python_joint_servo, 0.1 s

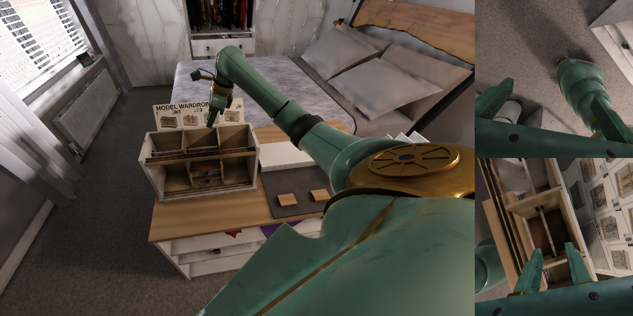R joints 53 41 -23 80 104 -121 6, 561 -356 1103, 26 26 -93, 76 -65 3, 32. L joints 91 84 -84 142 130 -113 95, 280 320 1132, 0 0 -100, 0 -100 0, 110. Torso joints 444. Base. Head -43 46. Camera 94 -54 1482, 51 -47 -72, -68 -73 0
right.servo_j([0.919, 0.722, -0.403, 1.388, 1.814, -2.108, 0.103])
right.gripper.move(0.032)
left.servo_j([1.592, 1.464, -1.467, 2.474, 2.271, -1.972, 1.657])
left.gripper.move(0.110)
torso.move(0.444)
base.move(0.000, 0.000, 0.000)
head.move(-0.749, 0.806)

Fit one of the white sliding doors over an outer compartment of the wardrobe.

right.servo_j([0.779, 0.814, -0.267, 1.473, 1.775, -2.014, 0.116])
left.servo_j([1.593, 1.462, -1.467, 2.472, 2.275, -1.976, 1.659])
head.move(-0.747, 0.807)
